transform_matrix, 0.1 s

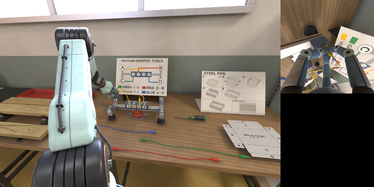R 665 160 129, 56 -33 -76, 66 -38 65, 7, tips 0 -8 143, 12 5 145, -12 4 145. Base. Camera -146 -159 578, 87 14 -47, 14 -99 -3
matrix: 0.501 0.664 0.556 0.665 0.865 -0.377 -0.330 0.160 -0.010 0.646 -0.763 0.129; gripper: 0.007; thumb: 0.000 -0.008 0.143; index: 0.012 0.005 0.145; middle: -0.012 0.004 0.145
base: 0.000 0.000 0.000

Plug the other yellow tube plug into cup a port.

matrix: 0.501 0.663 0.556 0.665 0.865 -0.377 -0.330 0.159 -0.010 0.647 -0.763 0.127; gripper: 0.009; thumb: 0.000 -0.010 0.143; index: 0.014 0.006 0.145; middle: -0.014 0.005 0.145
